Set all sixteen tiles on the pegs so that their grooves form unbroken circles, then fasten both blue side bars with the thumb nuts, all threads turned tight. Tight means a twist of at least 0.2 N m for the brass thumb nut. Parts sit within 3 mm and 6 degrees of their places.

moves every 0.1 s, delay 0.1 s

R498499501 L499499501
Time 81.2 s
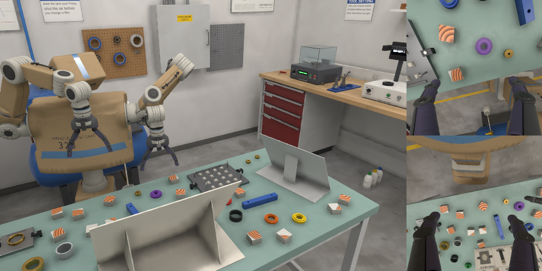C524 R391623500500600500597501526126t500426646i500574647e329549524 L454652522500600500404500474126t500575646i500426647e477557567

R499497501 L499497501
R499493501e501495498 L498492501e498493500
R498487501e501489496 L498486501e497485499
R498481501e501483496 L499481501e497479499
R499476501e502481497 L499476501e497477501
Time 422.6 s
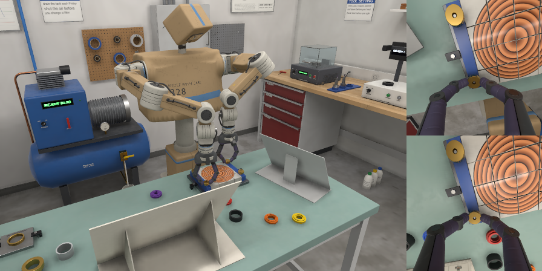C524 R503665509500600500598500518018t500483646i500518646e455573515 L529666555500600500403500474018t500518645i500483646e563556571

R500498501499512500500e502498502 L500498502500512500500
R500498501499510500500 L500498502500510500500
R500498501500506500500 L500499502500506500500
hold
hold
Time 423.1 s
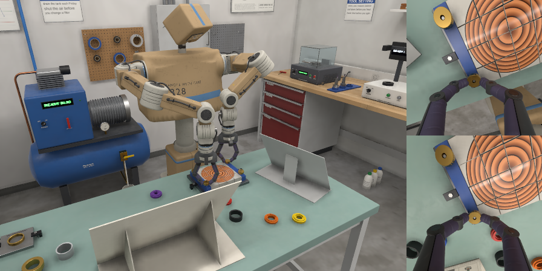C524 R503665509500600500600500505018t500483646i500518646e455573515 L529666556500600500401500487018t500517645i500483646e563555571

R500498501500506500500
R500498501500511500500
R500498501500512500500
R499498502500510500500e500497501
R500498504500506500500
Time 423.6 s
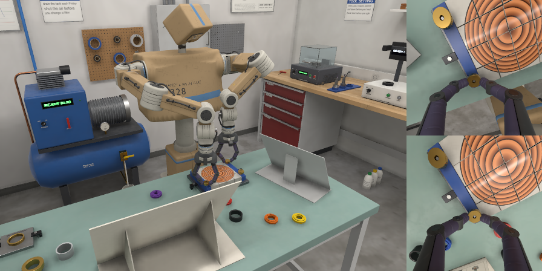C524 R503665509500600500600500491017t500483645i500518646e455573515 L529666556500600501401500488018t500517645i500483646e563555571

R500498504
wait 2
Rt500515494i500478491 Lt500486495i500522491
Rt500500501i500499500 Lt500499500i500501500
Rt500498500i500502500 Lt500502500i500498500
Rt500497500i500504500 Lt500503500i500497500
Rt500498499
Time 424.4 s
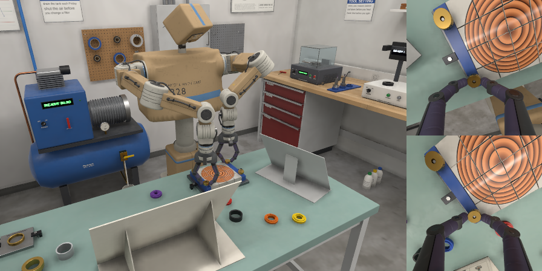C524 R503665509500600500599500489024t500480646i500520646e455573515 L529665555500600500401500487024t500520645i500480646e563555571

hold
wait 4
Rt500504500i500496500 Lt500496501i500504501
hold
Rt500502500i500496500 Lt500501500i500505500
Rt500505498i500494498 Lt500494498i500509497
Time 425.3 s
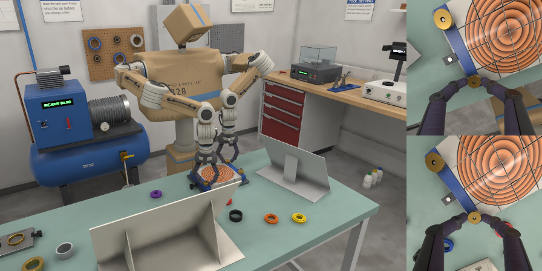C524 R503665509500600500599500489022t500480646i500520647e455573515 L529665555500600500401500487022t500521646i500482647e563555571

Rt500516494i500477491 L500499501t500483493i500525489
Rt500526487i500464480 Lt500472486i500537478
R499499501500503500500t500529485i500461477 L500498501500503500500t500471484i500540475
R499499501500507500500t500529485i500460477 L500498500500507500500t500471485
R499498502500510500500 L500498500499510500500
R499498501500512500500 L500498500499512500500
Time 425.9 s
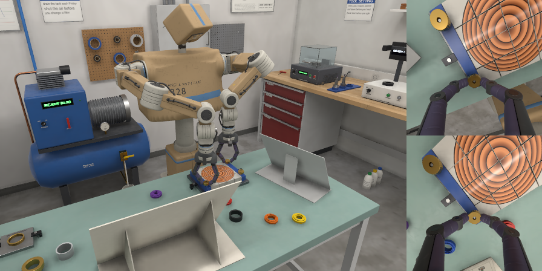C524 R503665509500600500598500480018t500483645i500518646e455573515 L529666556500600500400500496018t500518645i500483646e563555571

R500498501500512500500e501498501 L500498499499512500500e504502500
R500498501500512500500 L500498499500512500500e506506501
R500498502500509500500 L500498499500510500500
R499498501
L499498498499502500500
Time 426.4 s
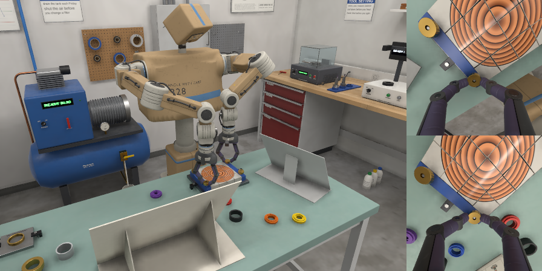C524 R503665509500600500593500464018t500483645i500518646e455573515 L529666556500600501401500513018t500518645i500483646e564556571

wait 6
R499497501t500515494i500478491 L499497499t500485494i500522490
Rt500501500i500499500 Lt500499500i500501500
Rt500498500i500502500 L499497499t500502500i500498500
R499497501t500496500i500504500 Lt500504500i500497500
Rt500492500i500508500 Lt500508500i500492500
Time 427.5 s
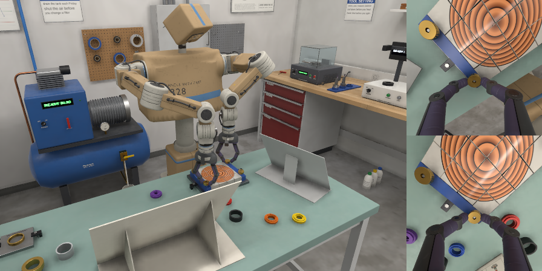C524 R503665509500600500593500464023t500480646i500520646e455573515 L529665555500600500401500513023t500520646i500480647e564556571

R499497501t500491500i500508500 L500497501t500509500i500490500
R499493501t500494500i500505500e501493501 L500493501t500505500i500493500
R498487501t500498500e499487500 L500487502i500497500
R494479500e496481497 L503478505
R487471498e488473492 L510471509
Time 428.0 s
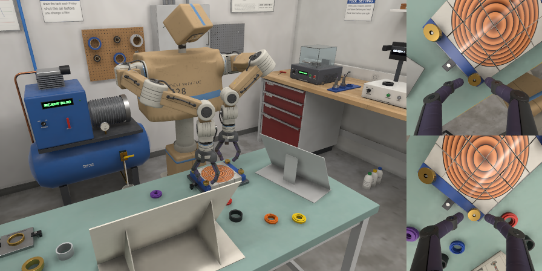C524 R503661509500600500593500464039t500472646i500527646e454568514 L529662556500600500401500513040t500528646i500472647e565552573

R472466493e472469486 L522466518
R457465489e459473483 L534465527
R450467487e451475484 L540467531
R451472487e456473491 L540472530
R459477489e464477496 L533478526e532487535
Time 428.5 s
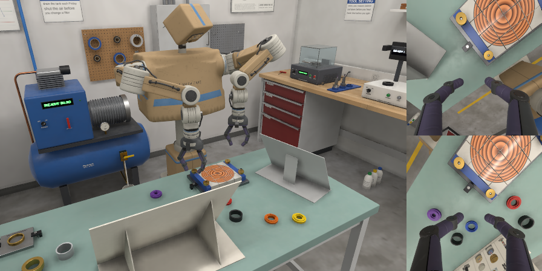C524 R485644503501600500593499464039t500472646i500527646e432552506 L545645567500600499401500514040t500528646i500472647e582536589

R471483493e474486498 L524484519e526497527
R484491497e488495499 L512492510e514502514
Re498498500 L504497504
hold
hold
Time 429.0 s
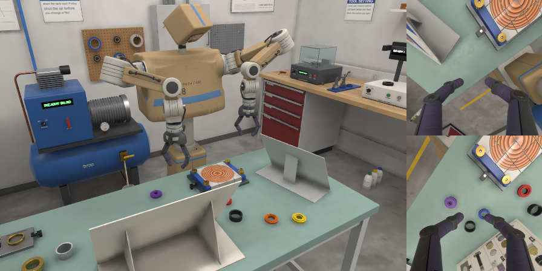C524 R474638500500600500593500464039t500472646i500527646e425548506 L554639574500600500401500514040t500528646i500472647e590535597

hold
hold
hold
hold
hold
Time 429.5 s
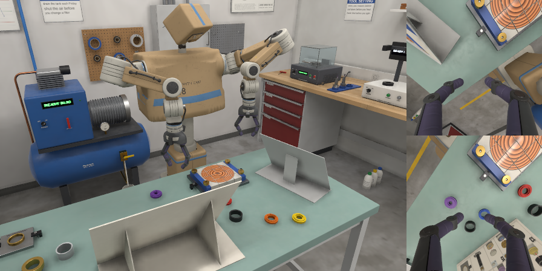C524 R474639500500600500593500464039t500472646i500527646e425548506 L553639574500600500401500514040t500528646i500472647e589535597

hold
hold
hold
hold
hold
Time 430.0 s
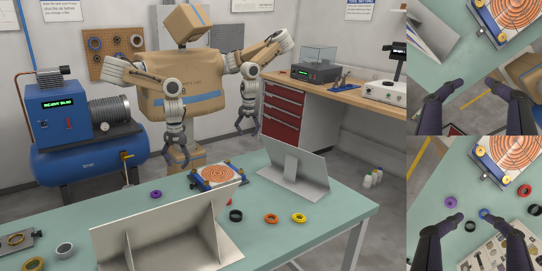C524 R474639500500600500593500464039t500472646i500527646e425548506 L553639574500600500401500514040t500528646i500472647e589535597

done
